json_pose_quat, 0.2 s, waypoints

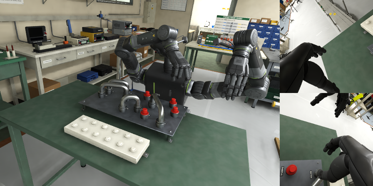R 448 157 1116, 0 0 -100, 50 87 0, 50, tips 15 14 124, 24 79 125, 6 79 125, -10 41 65, -22 39 59. L 473 356 1135, 0 0 -100, -100 0 0, 96, tips 15 12 123, 21 -106 124, 4 -106 125, -13 -107 122, -28 -104 102. Base. Camera 1239 324 1411, -82 -37 -43, -44 89 8
{"right": {"position": [0.448, 0.157, 1.116], "rotation": [0.001, -0.258, -0.966, 0.001], "gripper": 0.050, "thumb": [0.015, 0.014, 0.124], "index": [0.024, 0.079, 0.125], "middle": [0.006, 0.079, 0.125], "ring": [-0.010, 0.041, 0.065], "little": [-0.022, 0.039, 0.059]}, "left": {"position": [0.473, 0.356, 1.135], "rotation": [0.001, 0.707, -0.707, 0.001], "gripper": 0.096, "thumb": [0.015, 0.012, 0.123], "index": [0.021, -0.106, 0.124], "middle": [0.004, -0.106, 0.125], "ring": [-0.013, -0.107, 0.122], "little": [-0.028, -0.104, 0.102]}, "base": [0.000, 0.000, 0.000]}

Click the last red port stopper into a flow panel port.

{"right": {"position": [0.451, 0.157, 1.122], "rotation": [0.000, -0.259, -0.966, 0.000], "gripper": 0.051, "index": [0.024, 0.080, 0.125], "ring": [-0.010, 0.040, 0.065], "little": [-0.021, 0.039, 0.060]}, "left": {"position": [0.473, 0.356, 1.134]}}
